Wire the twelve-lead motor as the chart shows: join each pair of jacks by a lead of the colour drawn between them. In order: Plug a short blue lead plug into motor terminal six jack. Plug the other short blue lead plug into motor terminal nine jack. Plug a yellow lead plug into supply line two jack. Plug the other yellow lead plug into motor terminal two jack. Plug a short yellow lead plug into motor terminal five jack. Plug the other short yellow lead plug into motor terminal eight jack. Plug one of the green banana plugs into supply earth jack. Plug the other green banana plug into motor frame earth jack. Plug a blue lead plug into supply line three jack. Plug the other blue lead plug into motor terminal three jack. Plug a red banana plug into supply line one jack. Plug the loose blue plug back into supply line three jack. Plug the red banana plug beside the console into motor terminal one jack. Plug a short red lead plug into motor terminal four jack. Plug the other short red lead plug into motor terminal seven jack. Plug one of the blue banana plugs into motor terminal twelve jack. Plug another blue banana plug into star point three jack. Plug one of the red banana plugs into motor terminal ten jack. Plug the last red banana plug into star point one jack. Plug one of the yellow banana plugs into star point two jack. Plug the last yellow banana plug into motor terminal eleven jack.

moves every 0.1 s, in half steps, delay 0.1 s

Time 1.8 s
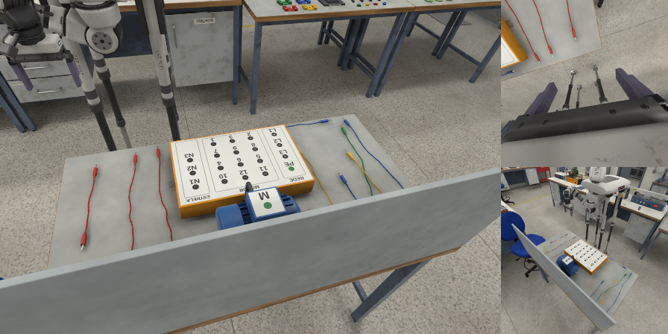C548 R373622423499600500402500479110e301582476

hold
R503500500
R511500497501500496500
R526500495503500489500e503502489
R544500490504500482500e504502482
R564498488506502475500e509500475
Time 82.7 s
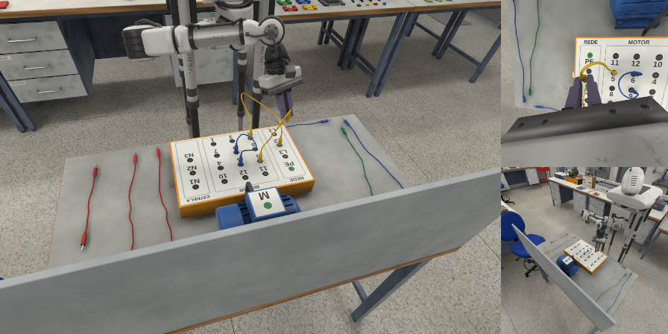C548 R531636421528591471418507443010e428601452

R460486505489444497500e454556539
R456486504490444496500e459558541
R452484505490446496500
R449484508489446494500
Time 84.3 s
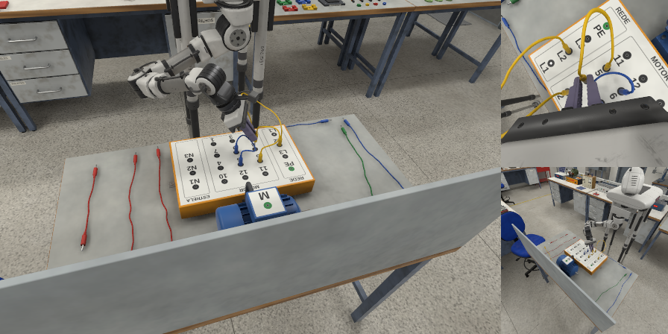C548 R511663426554584497494500400010e413651479

hold
hold
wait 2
R500504500500500497500
R501508499500500494500
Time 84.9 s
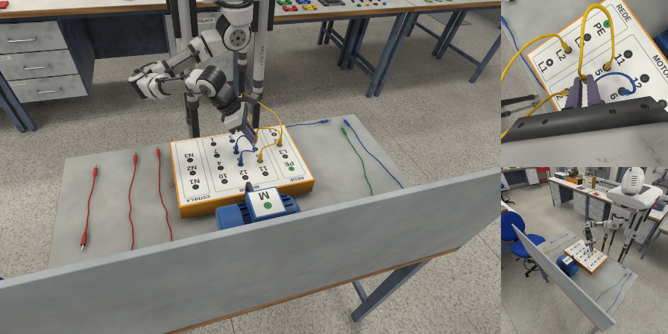C548 R511664426554584497494500400010e413651479

R501512499500500494500
R503512500500500494500
R503512500
R500512500
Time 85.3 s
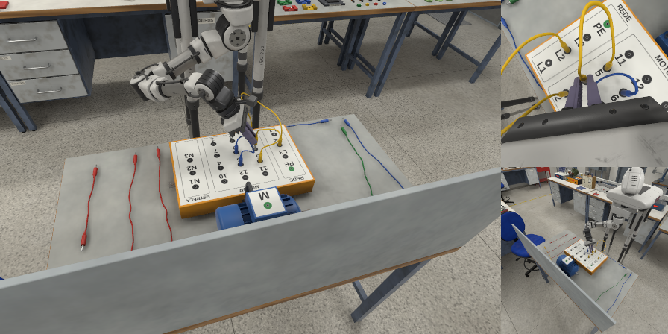C548 R511666426557582497494500400010e413655482

R500512500
R500512500
R500512500
R499514499
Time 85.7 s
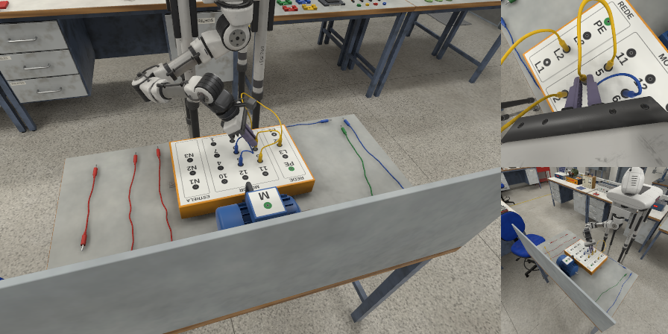C548 R511668426558582497494500400010e414656483

R500516500
R500516500
R501516499
R501518499
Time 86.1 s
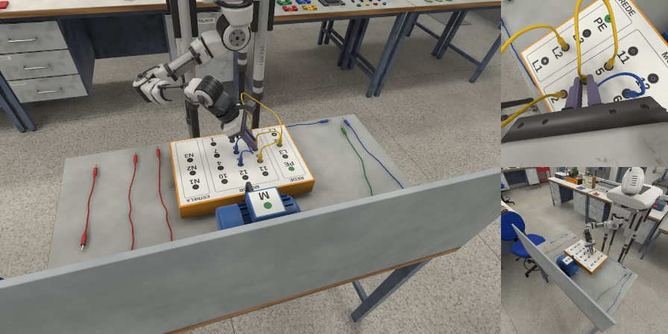C548 R511670426558581497494500400010e414658484

R501522499
R501526499
R500526497
R501502499500500500500
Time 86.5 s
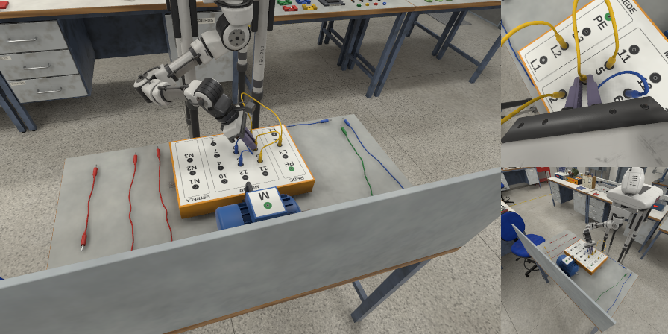C548 R511672426559581496494500400010e414659485

R501502499501500504500
R501502499501500504500
hold
hold
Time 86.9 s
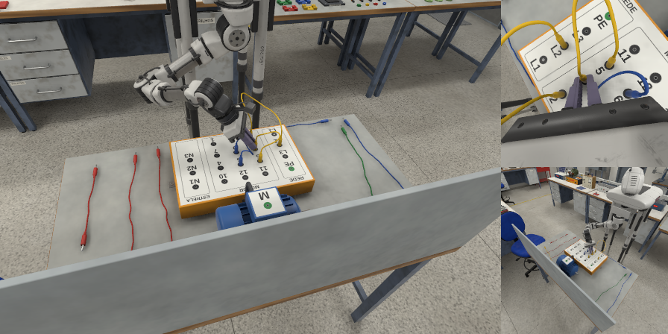C548 R511672426558581497494500400010e414659484

hold
hold
R501502499501500501500
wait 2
R500500500500500500500
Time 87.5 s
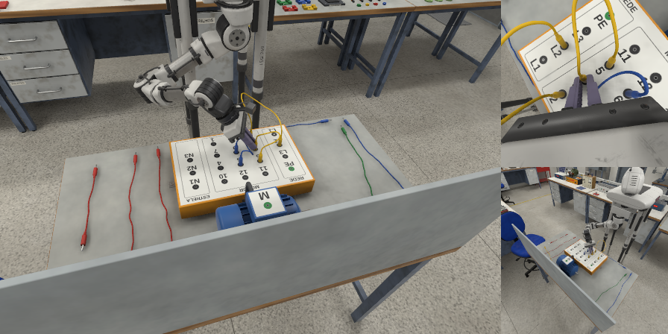C548 R511672426558581497494501400010e414659484

hold
hold
hold
R500500500500500500520
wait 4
